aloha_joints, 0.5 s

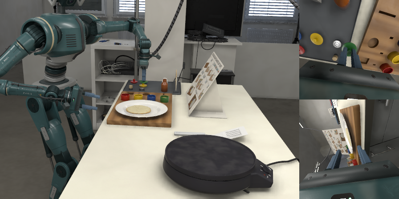R joints -37 44 -5 130 47 -6 73, 362 -197 921, 83 51 -24, -20 -12 -97, 50. L joints 98 62 -112 116 -93 75 -107, 398 275 943, -1 0 -100, 34 -94 0, 14. Torso joints 444. Base. Camera 1208 -1494 1432, -38 87 -30, 91 41 3
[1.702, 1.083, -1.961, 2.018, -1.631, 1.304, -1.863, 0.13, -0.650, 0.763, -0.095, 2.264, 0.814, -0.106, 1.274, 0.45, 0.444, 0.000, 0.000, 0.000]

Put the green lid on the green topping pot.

[1.646, 0.688, -1.896, 1.601, -1.519, 1.292, -1.899, 0.00, -0.649, 0.765, -0.097, 2.262, 0.815, -0.103, 1.274, 0.45, 0.445, 0.000, 0.000, 0.000]
